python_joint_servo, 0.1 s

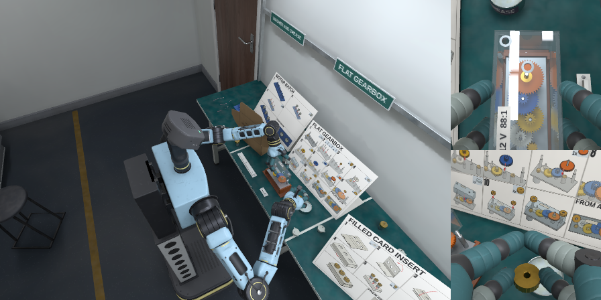R joints 9 57 -16 131 40 -51 114, 523 -197 154, 77 36 -53, 42 -91 0, 0, tips 18 -8 130, 19 5 130, -19 18 131, -19 -17 131. L joints 54 13 -41 81 66 -94 47, 532 -5 124, 0 -50 -87, -100 0 0, 51, tips 19 34 131, 19 -33 131, -19 -33 131, -19 34 131. Torso joints 661. Base. Camera -24 -658 1259, 24 60 -76, 91 -42 -4
right.servo_j([0.148, 1.004, -0.288, 2.283, 0.704, -0.894, 1.984])
right.gripper.move(0.000)
right.move_thumb(0.018, -0.008, 0.130)
right.move_index(0.019, 0.005, 0.130)
right.move_middle(-0.019, 0.018, 0.131)
right.move_ring(-0.019, -0.017, 0.131)
left.servo_j([0.943, 0.223, -0.721, 1.406, 1.153, -1.634, 0.812])
left.gripper.move(0.051)
left.move_thumb(0.019, 0.034, 0.131)
left.move_index(0.019, -0.033, 0.131)
left.move_middle(-0.019, -0.033, 0.131)
left.move_ring(-0.019, 0.034, 0.131)
torso.move(0.661)
base.move(0.000, 0.000, 0.000)

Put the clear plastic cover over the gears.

right.move_thumb(0.018, -0.005, 0.129)
right.move_index(0.019, 0.001, 0.128)
right.move_middle(-0.019, 0.013, 0.130)
right.move_ring(-0.019, -0.011, 0.129)
left.servo_j([0.939, 0.221, -0.724, 1.404, 1.148, -1.628, 0.815])
left.gripper.move(0.036)
left.move_thumb(0.019, 0.028, 0.130)
left.move_index(0.019, -0.022, 0.129)
left.move_middle(-0.019, -0.021, 0.129)
left.move_ring(-0.019, 0.021, 0.129)
